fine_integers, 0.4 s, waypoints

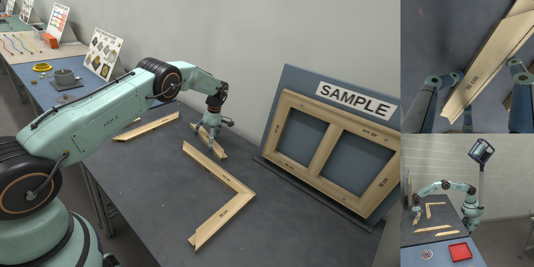R 653 99 19, 0 0 -100, -96 28 0, 102, tips 0 -16 147, 70 42 146, -69 42 147. Base. Camera -4 -428 629, 61 55 -57, 71 -70 8
65339,9882,1905,-18811,25127,3,10235,0,-1558,14659,6968,4172,14646,-6919,4157,14663,0,0,0

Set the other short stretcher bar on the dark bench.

65323,9801,2712,-18820,25138,26,8766,0,-819,14370,6720,3338,14834,-6663,3312,14929,-1,0,0
